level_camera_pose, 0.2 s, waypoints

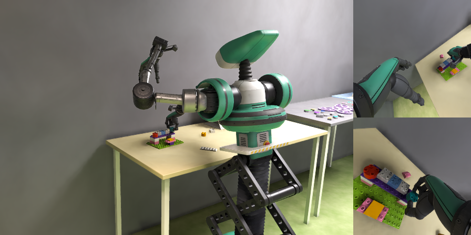R -19 611 2076, 1 100 1, -67 0 75, 16, tips 18 25 107, 17 67 108, 6 45 62, -10 43 56, -22 42 51. L -126 264 1841, 0 100 0, 57 0 -82, 96, tips 15 12 123, 21 -106 124, 4 -106 125, -13 -107 122, -28 -104 102. Base. Camera 1428, 0 25 97, 100 -2 0
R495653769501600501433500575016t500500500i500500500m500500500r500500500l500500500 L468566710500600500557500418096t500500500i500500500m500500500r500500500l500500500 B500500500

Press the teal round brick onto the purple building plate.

R495654769501600501433500574001t500505498i501492497l501499501 L469566710
